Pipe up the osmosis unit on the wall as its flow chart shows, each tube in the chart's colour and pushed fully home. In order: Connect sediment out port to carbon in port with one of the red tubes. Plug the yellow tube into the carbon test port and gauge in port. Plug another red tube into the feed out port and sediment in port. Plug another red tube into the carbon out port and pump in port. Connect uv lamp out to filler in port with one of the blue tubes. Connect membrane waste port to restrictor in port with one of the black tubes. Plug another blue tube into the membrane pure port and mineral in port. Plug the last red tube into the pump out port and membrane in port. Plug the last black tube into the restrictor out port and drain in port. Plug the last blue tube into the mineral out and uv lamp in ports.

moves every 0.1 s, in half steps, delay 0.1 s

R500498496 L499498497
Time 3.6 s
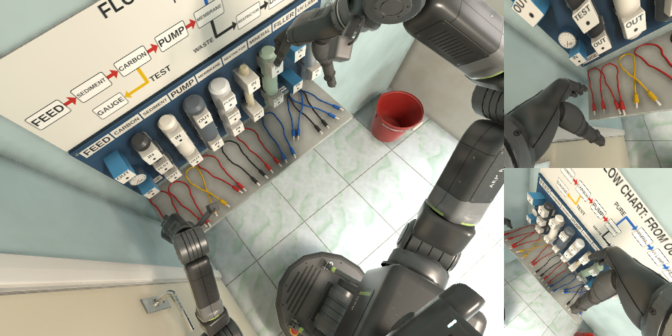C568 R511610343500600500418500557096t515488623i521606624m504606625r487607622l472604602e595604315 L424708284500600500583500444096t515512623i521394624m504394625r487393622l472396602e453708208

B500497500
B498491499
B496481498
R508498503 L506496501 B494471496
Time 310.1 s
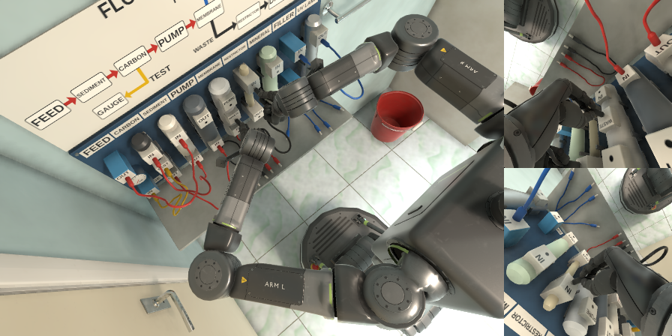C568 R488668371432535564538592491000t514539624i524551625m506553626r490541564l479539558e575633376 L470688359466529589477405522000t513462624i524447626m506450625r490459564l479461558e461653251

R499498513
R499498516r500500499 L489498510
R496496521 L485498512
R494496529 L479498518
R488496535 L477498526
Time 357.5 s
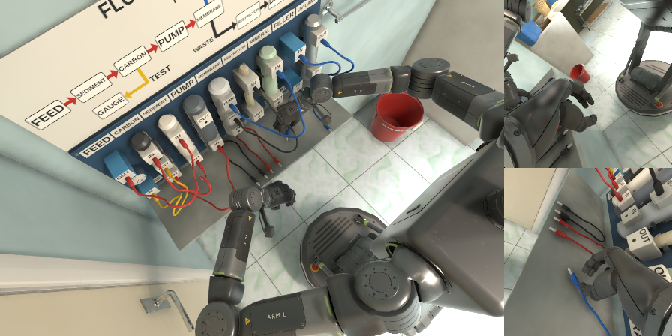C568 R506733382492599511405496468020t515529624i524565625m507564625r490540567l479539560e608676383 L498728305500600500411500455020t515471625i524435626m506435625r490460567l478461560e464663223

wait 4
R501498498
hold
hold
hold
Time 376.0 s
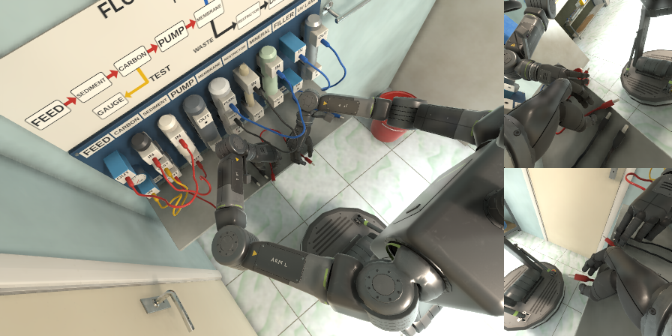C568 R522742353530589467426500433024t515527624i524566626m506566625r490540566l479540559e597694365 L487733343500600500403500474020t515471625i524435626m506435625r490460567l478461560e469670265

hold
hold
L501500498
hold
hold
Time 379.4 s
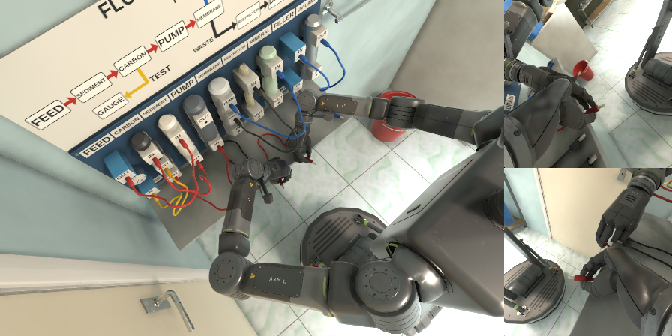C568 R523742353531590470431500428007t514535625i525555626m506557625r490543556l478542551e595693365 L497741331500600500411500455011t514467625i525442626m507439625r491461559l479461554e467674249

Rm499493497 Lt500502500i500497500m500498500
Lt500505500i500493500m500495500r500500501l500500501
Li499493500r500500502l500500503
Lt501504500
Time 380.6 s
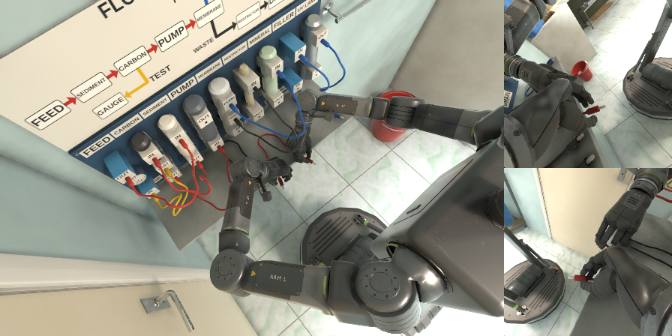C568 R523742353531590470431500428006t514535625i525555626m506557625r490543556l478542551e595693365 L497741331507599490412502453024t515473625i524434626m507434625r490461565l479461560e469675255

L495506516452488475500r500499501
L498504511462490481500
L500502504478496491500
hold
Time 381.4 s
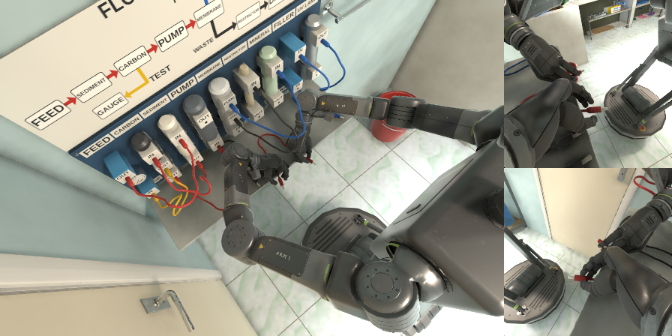C568 R523742353531590470431500428006t514535625i525555626m506557625r490543556l478542551e595693365 L496742333524590463416500446024t515473625i523434626m507434625r490460566l479461560e474676269

L504498500500522500500
L506498501500530500500
L504498500500530500500
L503496499499522502500
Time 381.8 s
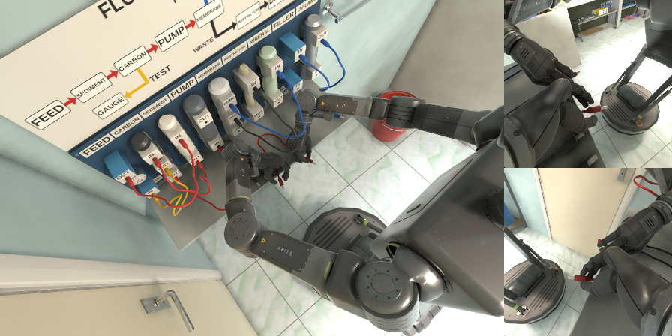C568 R523742353531590470431500428006t514535625i525555626m506557625r490543556l478542551e595693365 L496743333518590459408500460024t515473625i523434626m507434625r490460566l479461560e476676275

hold
hold
Lt500497500i500504500m500502501
Lt500494500i500506500m500504501
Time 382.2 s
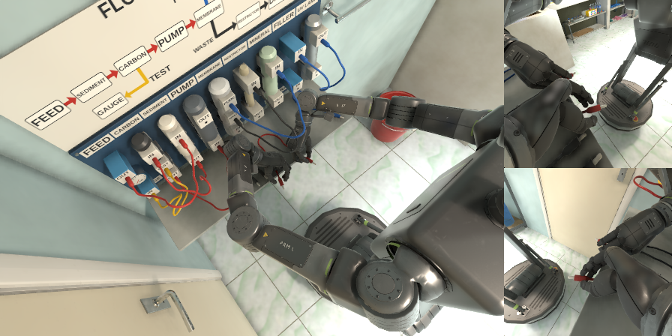C568 R523742353531590470431500428006t514535625i525555626m506557625r490543556l478542551e595693365 L496742333515589458406500465023t515473625i524435626m507434625r490460566l479461560e477675277

L503498499i500507500m500505500
Lt500495500i500507500m500506500
Lt500495500i500507500m500506500
Lt500497500i500507500m500506500
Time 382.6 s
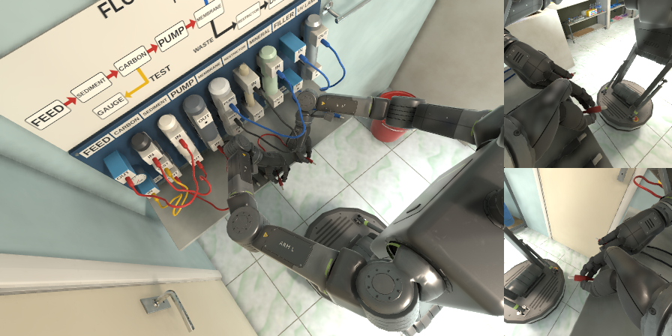C568 R523742353531590470431500428006t514535625i525555626m506557625r490543556l478542551e595693365 L496742333515589458406500465010t515467625i524442626m507441626r490460566l479461560e477675277

Lt500500499i500502499m500506500
Lt500495498i499505498m499502498
Lt501489497i499505498m499503498r500500499l500500499
Lt501484496i499506498m499504497r500500497l501500497
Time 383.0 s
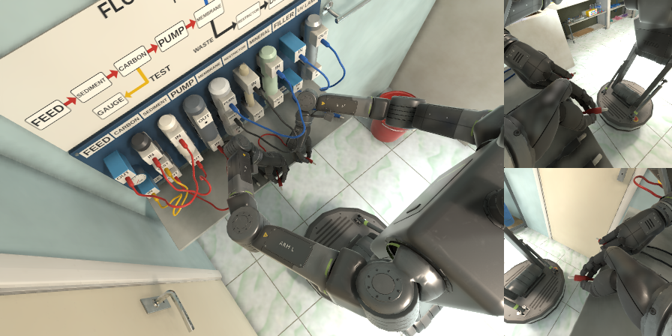C568 R523742353531590470431500428006t514535625i525555626m506557625r490543556l478542551e595693365 L496742333515589458406500465008t515468625i524445626m506443626r490460566l479461560e477675277

Lt502485496i498507498
Li498508497r500500497l501499497
Lm500506497r500500497l501499497
hold
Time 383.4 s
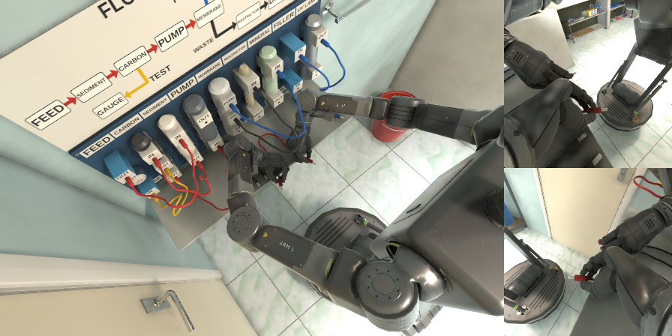C568 R523742353531590470431500428006t514535625i525555626m506557625r490543556l478542551e595693365 L496742333515589458406500465006t515466625i524445626m506443626r490460562l479460556e477675277

Lr500500497l500500498
hold
Li498508497r500499497l500500498
hold
R505496496t502518494i497491497m500491497 L505496496t502482494i498510496m499508496l500499498
R508494491t502520493i497490496m500491496 L508494491t502481494i497511496m499509496r499499499
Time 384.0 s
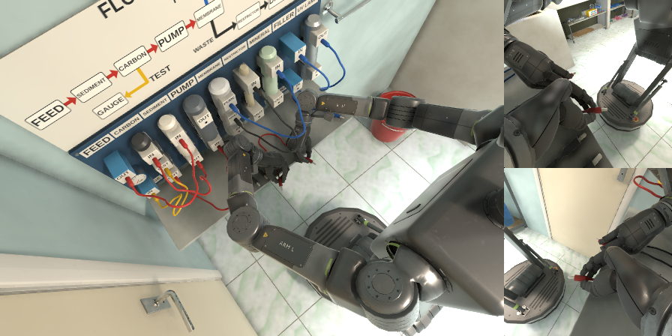C568 R523742353531590470431500428006t514535625i525555626m506557625r490543556l478542551e595693365 L496742333515589458406500465006t515466625i524445626m506443625r490459558l479460553e477675277

R515490483502500501500 L513490482
R522484472503500502500 L519484474r500499499l500499499
R527478460508500510500 L524474465507504500500
R531472451512496522500e563530497 L525460457519508500500
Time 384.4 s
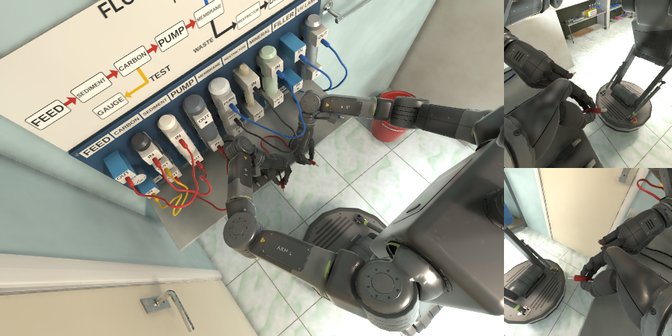C568 R526740348529592472431500428006t514535625i524555626m506556626r490543556l478542551e602695366 L499740329515590459406500465005t514465625i524446626m505443625r490458556l478458551e474675270

R528464444519488538500e571532495 L520446449532516501500t503481493i498511496r500499499
R523460441526480549500 L516434444547526504500
R511462441536472560500 L507424443560536509500
R500464448543464567500 L499416445571544514500
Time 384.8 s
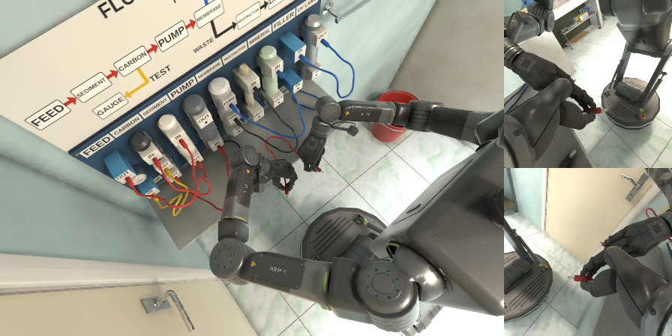C568 R529734339503599490440494420006t514535625i524555626m506556626r490543556l478542551e615701365 L502729320508598484402505481005t514465625i525446626m505443626r490457556l478458551e466670252

R485468460547456572500 L489412450580550519500
R472472473552450572500 L480412457586558525500
R460476485555444570500 L475410461588562534500
R453476492560440566500 L471410463588566543500
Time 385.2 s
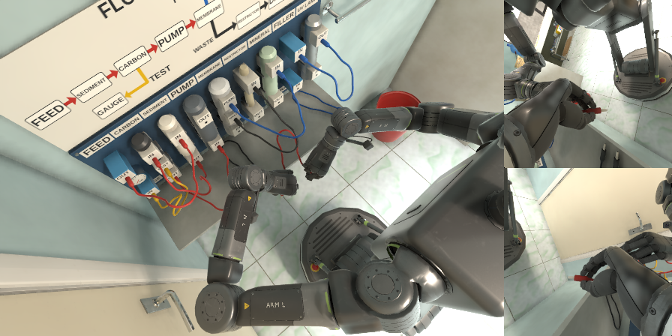C568 R524729334462592513466499406006t514535625i524555626m506556626r490543556l478542551e620702364 L498714314497595531401493511005t514465625i525447626m505443626r490457556l478458551e463663234

R444474498564438564500 L468406464587568550500
R443472500566440560500 L466406464584570557500
R442470499570442558500 L467406465576568564500
R444468498575446554500 L468408468571564568500
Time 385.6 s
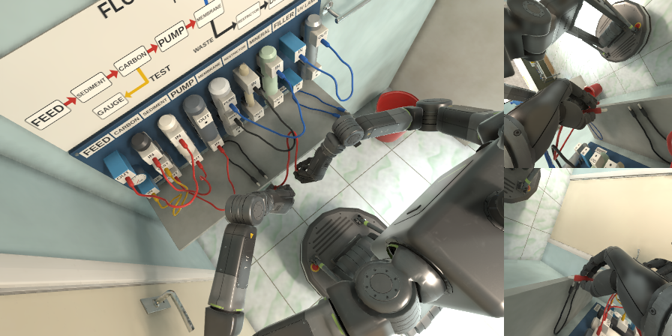C568 R510722334419554522501539408006t514535625i524555626m506556626r490543556l478542551e618699367 L491693308496556583427441536005t514465625i525447626m505443626r490457556l478458551e468648203

R444468498577452550500 L469414474561558569500
R440468505577458546500e465478514 L467420477555552567500
R434468518576466540500e460474515 L467428489543546563500
R430470532570474535500e455472515 L461438506536538556500
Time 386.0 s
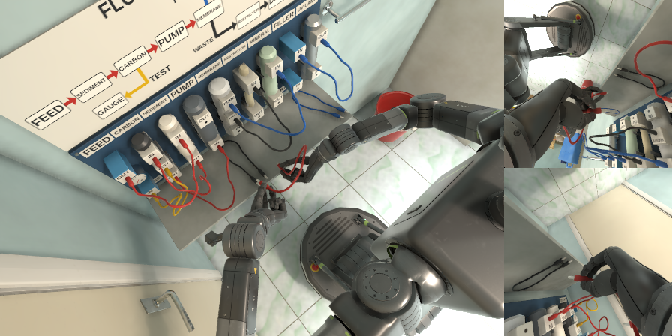C568 R499716333403520515506576435006t514535625i524555626m506556625r490543556l478542551e614697368 L486679304508526596467409527005t514465625i525447626m505443626r490457556l478458551e476638191

R429476543560480528500 L453452527526528545500
R430482555546488521500 L445466546519518531500
R435486563531494515500 L444480564510512518500
R443490566518498509500 L441490576
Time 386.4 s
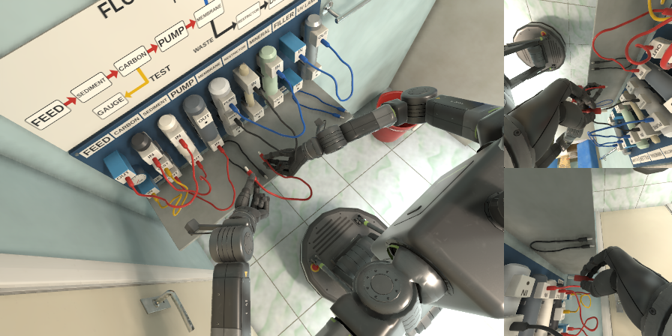C568 R484710343400497506496595469006t514535625i524555626m506556626r490543556l478542551e604691371 L476669311521513597498401514005t514465624i525447626m505443626r490457556l478458551e475639191

R450492561e465466514 L441496583e448550583
R459496554e471468513 L440498585
R472498541e478474510 L442498582
R484498525e485486505 L445498577
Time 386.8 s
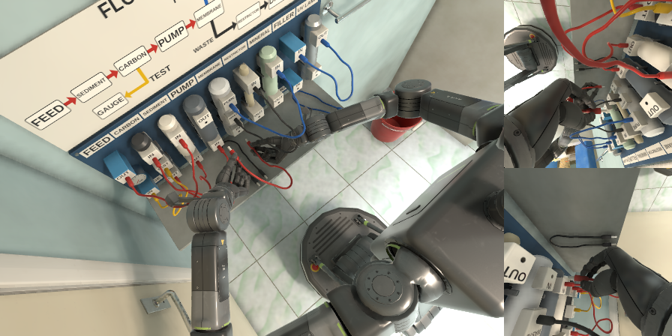C568 R475710353400495506494596472006t514535625i524555626m506556626r490543556l478542551e599685373 L464669327522513597499401514005t514465624i525447626m505443626r490457556l478458551e466647208

R495498511502500501500e492492502 L452498569
R501498503 L461498558
L472496541
L481496526
